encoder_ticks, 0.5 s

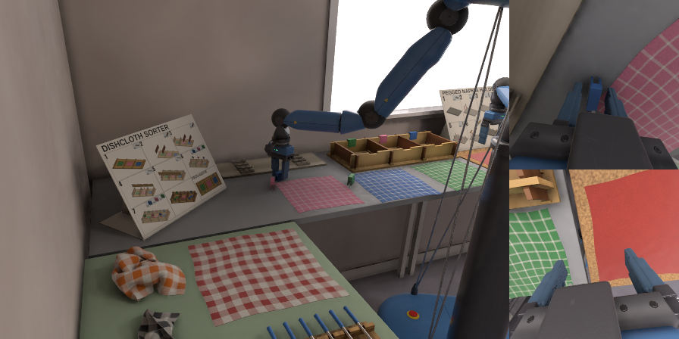R joints -8 7 106 0 -112 -22, 465 -164 112, 0 0 -100, 50 -86 0, 93. L joints 80 24 65 0 -90 -117, 166 707 26, 0 0 -100, -60 -80 0, 38. Torso joints 741. Base. Camera -1259 619 629, 92 12 -38, 13 -99 0
1961,2124,3249,2049,773,1792,93,2959,2322,2792,2048,1029,718,38,741,0,0,2048

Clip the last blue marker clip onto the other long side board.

1961,2124,3249,2049,773,1792,93,2958,2321,2790,2048,1034,718,0,741,0,0,2048
